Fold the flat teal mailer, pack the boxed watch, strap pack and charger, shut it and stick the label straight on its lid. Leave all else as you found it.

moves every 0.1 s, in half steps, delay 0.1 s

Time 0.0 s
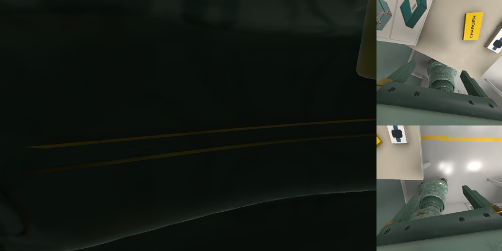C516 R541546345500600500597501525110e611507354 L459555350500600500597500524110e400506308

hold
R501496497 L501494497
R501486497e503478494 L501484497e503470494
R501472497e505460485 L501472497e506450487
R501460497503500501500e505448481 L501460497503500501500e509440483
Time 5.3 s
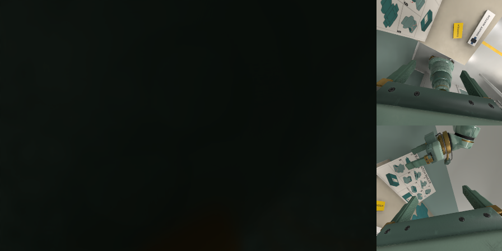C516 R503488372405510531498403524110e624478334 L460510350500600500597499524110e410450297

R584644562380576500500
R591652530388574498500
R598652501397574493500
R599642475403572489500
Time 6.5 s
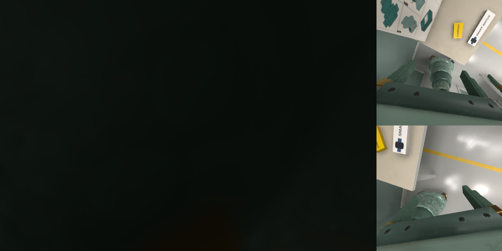C516 R556558358482598512589511545110e632489325 L460510350500600500597499524110e410450297

R532516459478518485500e502504496
R521510469485512490500e501502497
R512504481490508494500e502502499
R507502492
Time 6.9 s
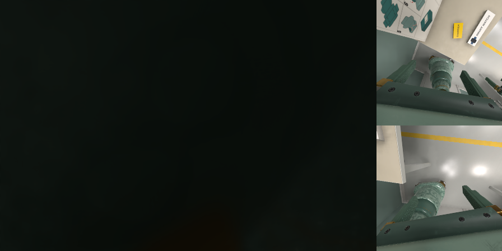C516 R562562350491600499594509532110e633490324 L460510350500600500597499524110e410450297

hold
hold
R499498498
B501497502
B502491506
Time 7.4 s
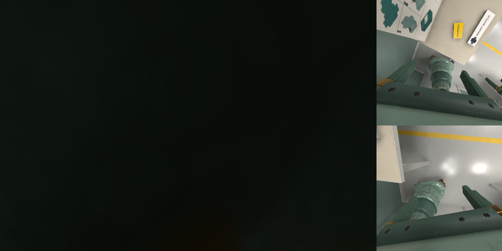C516 R563562349491600497595509531110e633490324 L460510350500600500597499524110e410450297

B504483511
B506475516
B508468521
B510462526
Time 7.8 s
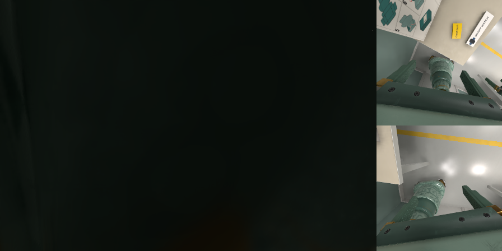C516 R565562353492600497594509534110e636490331 L462510351501600500596499527110e414450296

B512456529
B513450533
B514446536
B515442538
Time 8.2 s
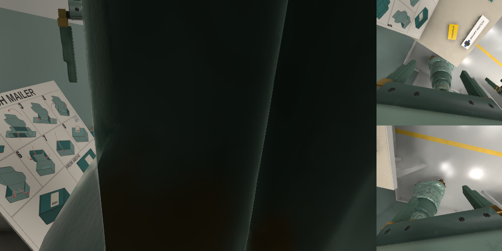C516 R572562367492600496590509542110e645490350 L470510355501600500593499536110e427450296

B516439540
B517438542
B518437542
B517436542
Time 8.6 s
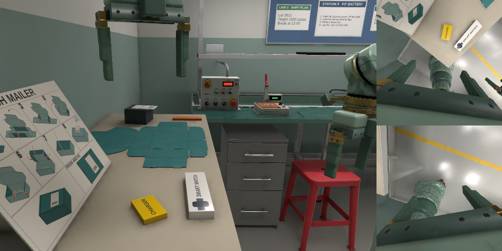C516 R581562386492600495585509552110e655490378 L481510362500600500588499547110e445450298

B517437541
B516439540
B516442538
B515446536
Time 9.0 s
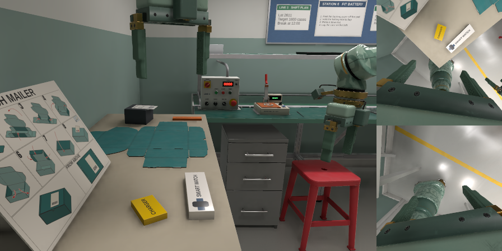C516 R587562407493600494577509563110e661490409 L491510370500600500582500558110e463450303

B513450534
B511455530
B510461526
B508468521
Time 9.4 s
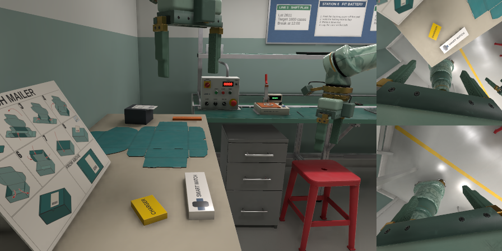C516 R590562424494600494571509570110e664490433 L498510378500600500575500566110e477450308

B506475517
B505482512
B503490507
hold
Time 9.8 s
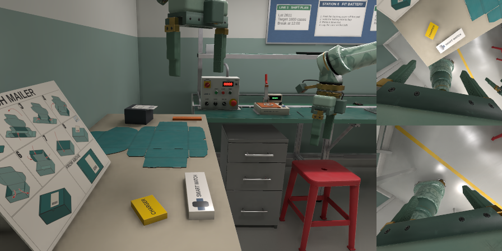C516 R590562433494600493567509574110e664490447 L501510382500600500572500569110e484450311

B501497501
B503494504
B506491507
B508488509
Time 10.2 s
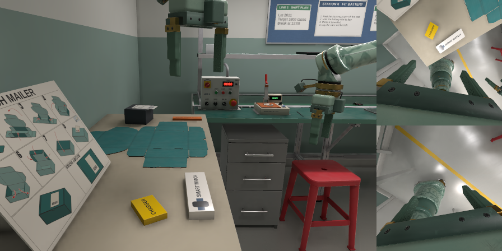C516 R590562434494600494566509574110e663490449 L501510382500600501571499570110e485450312

B509485511
B511482514
B514479517
B516476519
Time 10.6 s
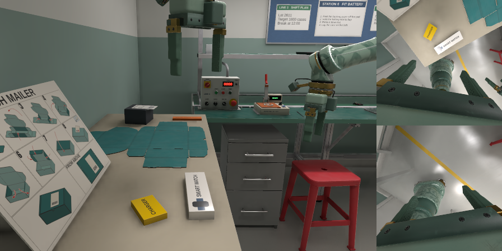C516 R588562441494600493563509577110e661490458 L501510386500600501569499573110e487450315

B517474521
B518471523
B520468524
B522466526
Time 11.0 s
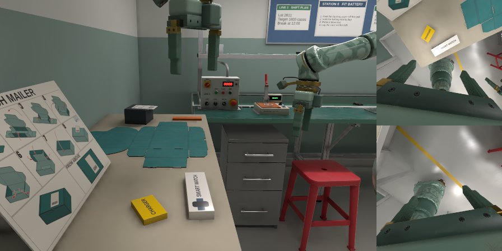C516 R583562453495600493558509581110e655490474 L500510393500600501564499577110e491450321

B524464528
B525463529
B526461531
B527459532
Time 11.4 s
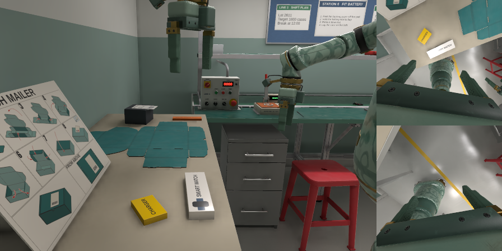C516 R576562469495600492551509585110e646490496 L498510402500600501557499582110e495450329

B527458533
B528457534
B529456535
B530456535
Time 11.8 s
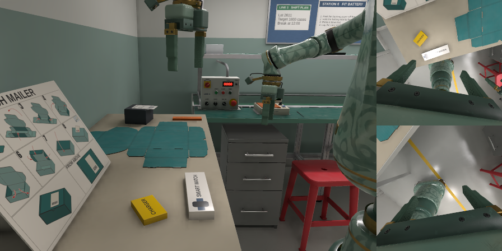C516 R566562486496600492543509590110e632490520 L495510412500600501549499587110e499450339

B530455535
B530455535
B530455535
B529455535
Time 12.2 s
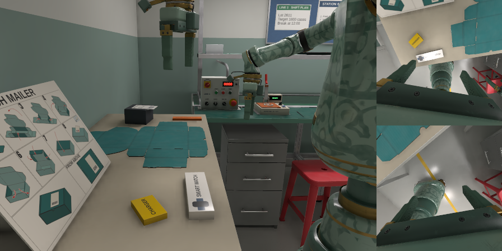C516 R553562504497600492533509594110e615490545 L490510422500600501539499592110e502450351

B529456535
B529457534
B528458533
B527459532
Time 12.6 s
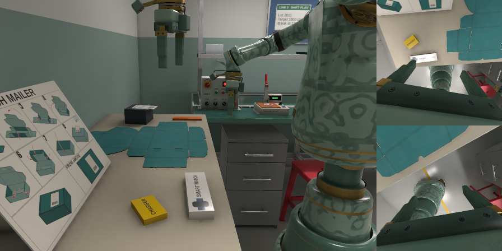C516 R538562520498600491523509597110e596490567 L485510432500600501529499596110e504450362

B527459532
B525461530
B524464529
B523465527
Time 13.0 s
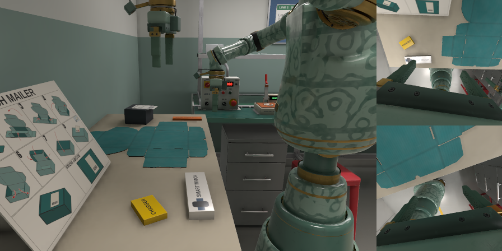C516 R524562533499600491513509599110e576490586 L479510441500600500520500598110e505450372

B521467525
B519470524
B518473522
B516475520
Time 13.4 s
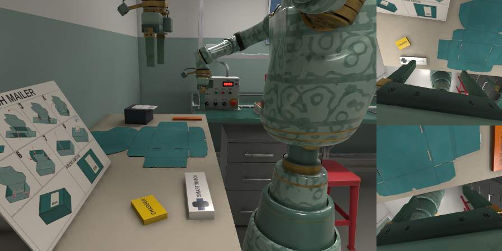C516 R511562543500600491505509599110e559490599 L473510447500600500512500599110e505450381

B515477517
B513480515
B510483513
B508487511
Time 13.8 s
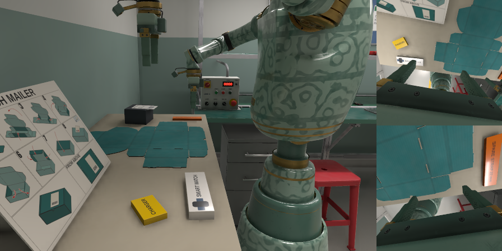C516 R501562549500600491500509600110e547490608 L469510451500600500507500600110e504450387

B507490508
B505493505
B502496503
hold
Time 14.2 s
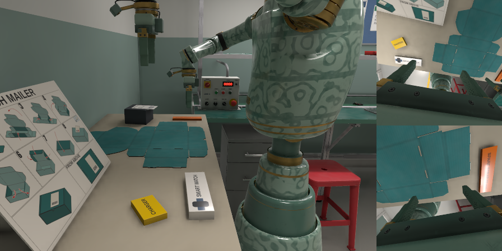C516 R497562551500600491497509600110e541490612 L467510453500600501504499600110e504450390

hold
hold
hold
hold
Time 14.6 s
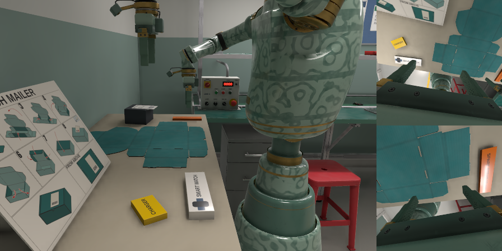C516 R497562551500600491497509600110e540490612 L467510453500600501504499600110e504450390

hold
hold
R518522503500502500465 L521534509502500499490
R535546508500504500460 L541570520503500501480
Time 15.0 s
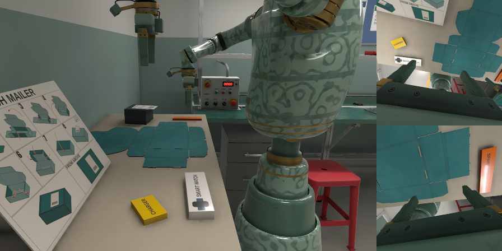C516 R497562551500600491497509600110e540490612 L467510453500600501504499600110e504450390

R541556511500504500460 L552584523503498501500
R537550509500504500470 L552582523503498501490
R524530505 L550582522504498500500
L549582520504500500490
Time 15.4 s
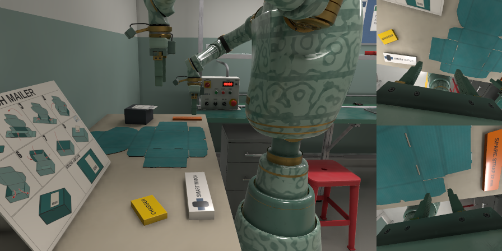C516 R503571553500600491500509600041e545494613 L476525457500600502503498600080e502458389

L549582520
L550582522503498501490
L551580524504498500500
L551582521504498500490
